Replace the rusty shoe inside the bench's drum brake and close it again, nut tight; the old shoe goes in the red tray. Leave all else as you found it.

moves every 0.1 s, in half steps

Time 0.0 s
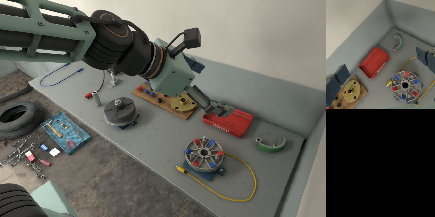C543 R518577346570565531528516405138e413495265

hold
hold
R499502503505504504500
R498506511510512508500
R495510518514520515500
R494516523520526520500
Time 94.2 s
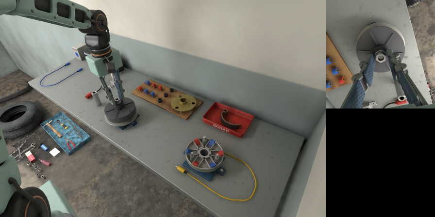C543 R437618398500600499435499424029e412508324

R502500499500390500500
R502500499500392500500
R500500500501394502500e517496496
R500500500501392502500
R500500500500390500500
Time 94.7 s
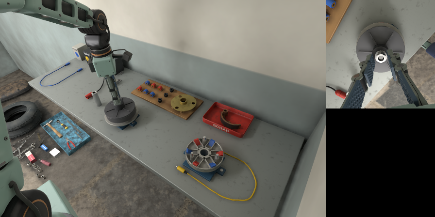C543 R437618398500600498531498405029e419507323

R500500500500398500471
R500498500501426502500
R500498500501458502500
R500500500500480500500
hold
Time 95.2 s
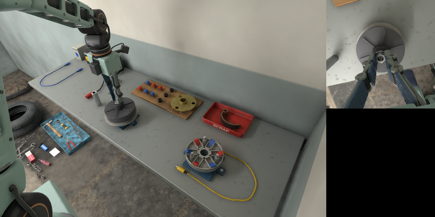C543 R437618398500600498579499439018e422507322

hold
hold
hold
R500500500500530500500
R500500500500560500500
R500500500500582500500e478502502
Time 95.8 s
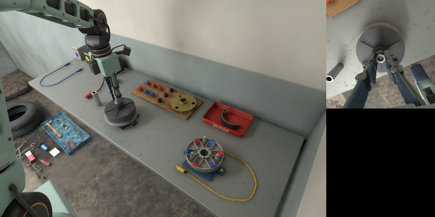C543 R437618398499600498558499418018e422507322

R498500501499598498500
R498500501499604498500
R498500501500604500500
R498502501500606500500
R498502501499604498500e473506506
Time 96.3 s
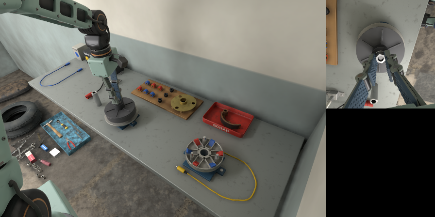C543 R437618398500600499465499406018e416507323

R498502501500606500500
R498502501500606500500
R499502503498604501500e472508508
R499502503498604501500
R499502503499606498500
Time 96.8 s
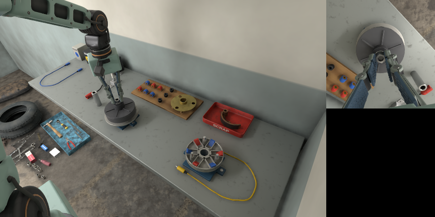C543 R437618397500600499402499478018e409509324

R499502503499604498500
R499502503500606500500e470512510
R499502503500606500500
R499504503499608498500
R499504503499606498500e467518512
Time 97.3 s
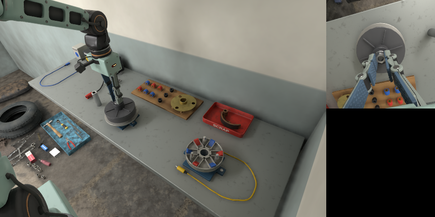C543 R437618398500600499428501570018e401512326

R501504502500606500500
R501504502500604500500
R501504502497604499500e462524515
R501504502497604499500
R501504502499604498500
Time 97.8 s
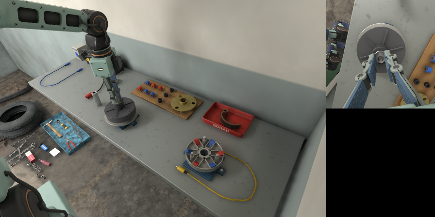C543 R437618398500600499518501598018e393517329

R501504502499606498500e462528515
R501504502497606499500
R500504500497604499500
R500504500499588498500
R500504500499566498511e474526512
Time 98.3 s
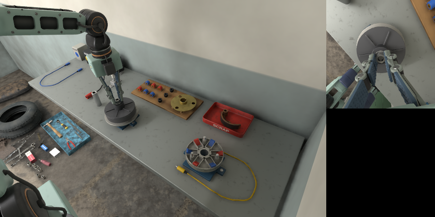C543 R437618398500600499588501547018e384523332

R500504500497538499500
hold
hold
R502502499
hold
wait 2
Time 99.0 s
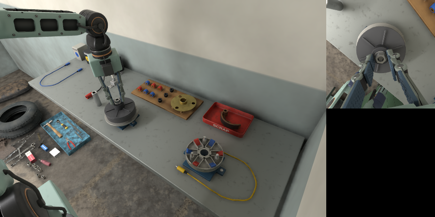C543 R437619398500600498593501537029e382526334

R500500500502470499500
R500500500502440499500
R502498499501416502500
R500500500501400502500e533474488
R500500500501394502500
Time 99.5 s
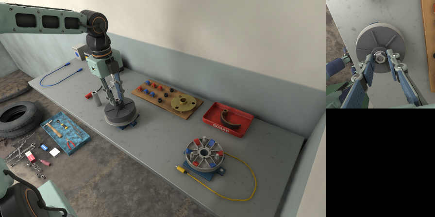C543 R437619398500600499557501582029e388521331

R498498501500390500500
R501498502502390499500
R500500500503390501500e530478488
R499500498501392502500
R500500500500392500500
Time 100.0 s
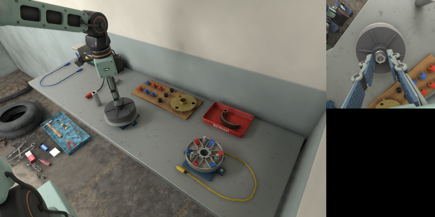C543 R437619398500600499459501591029e397514328

R500498500500392500500
R500498500501394502500
R500498500501394502500e528488492
R500500500500392500500
R498500501502394499500
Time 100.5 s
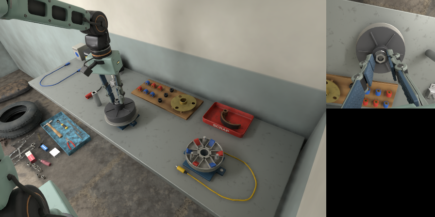C543 R437619398500600498401500514029e405510326

R500498500501392502500
R502498499501390502500e525492494
R500500500500390500500
R497502499500390500500
R500500500500392500500
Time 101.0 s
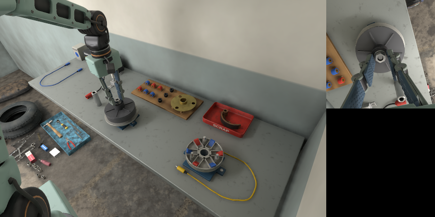C543 R437619398500600498436499423029e413508324

R503498501501392502500
R501498502501390502500
R500500500503392501500e517496496
R500500500502394499500
R499500498500392500500
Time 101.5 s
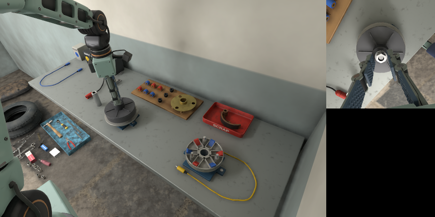C543 R437619398500600499531499405029e419507322

R500500500500396500470
R500500500500426500500
R500500500500458500500
R500500500500482500500
hold
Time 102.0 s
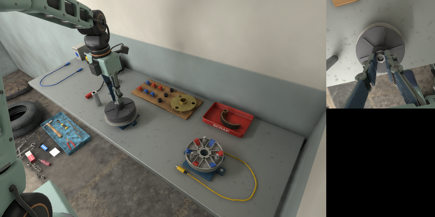C543 R437619398500600498579499438018e422507322

hold
hold
hold
R500500500500528500500
R500500500500560500500
R500500500500584500500e479502504
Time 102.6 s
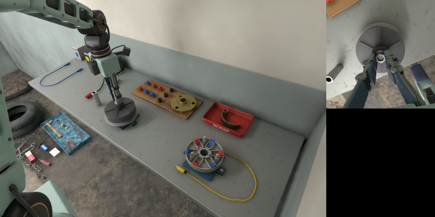C543 R437619398500600498558499418018e421507322

R500500500500598500500
R498500501500604500500
R498500501500606500500
R498500501500604500500e475506506
R498500501500606500500
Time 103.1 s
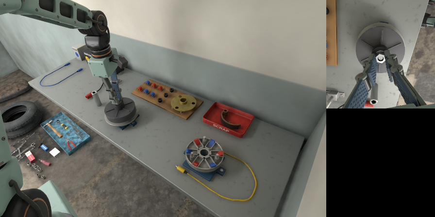C543 R437619398500600499465499406018e416507323

R498500501499606498500
R499502503498606501500
R499502503498604501500e472508508
R499502503500604500500
R499502503499604498500
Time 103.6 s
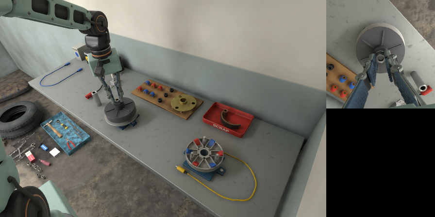C543 R437619397500600499403499477018e409509324

R499502503499606498500
R499502503499606498500e468512509
R499502503500606500500
R499502503500606500500
R501502502499604498500e464516511
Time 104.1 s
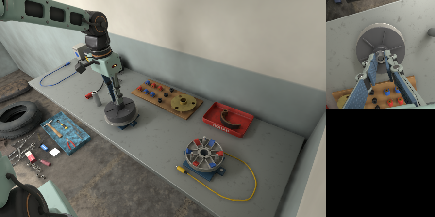C543 R437619398500600499428501569018e402512326

R501504502499604498500
R501504502499606498500
R501504502499606498500e464524514
R501504502497608499500
R501504502497606499500
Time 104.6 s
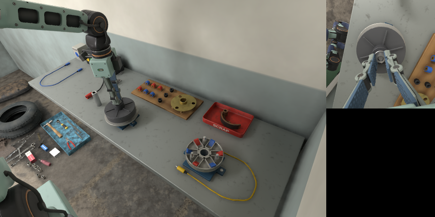C543 R437619398500600498518502598018e393517329

R501504502499604498500e464528514
R500504500499606498500
R500504500499604498500
R500504500497588499500e469530515
R500504500497568499511
